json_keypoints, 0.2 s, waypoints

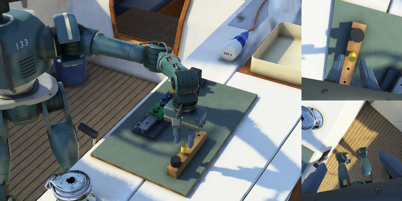R 449 -72 344, 0 0 -100, 0 -100 0, 110. L 523 466 96, 0 0 -100, -75 -66 0, 33. Base. Camera 1438 111 956, -78 22 -59, 29 96 -3
{"right": {"points": [448.6, -72.3, 463.8, 448.8, -7.3, 343.8, 448.7, -137.3, 343.8]}, "left": {"points": [522.8, 465.4, 216.0, 502.9, 448.4, 95.9, 542.3, 483.5, 96.0]}, "base": [0.0, 0.0, 0.000]}

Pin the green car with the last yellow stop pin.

{"left": {"points": [521.0, 466.2, 201.7, 501.9, 449.0, 81.5, 541.3, 484.0, 81.8]}, "base": [0.7, 0.0, 0.000]}
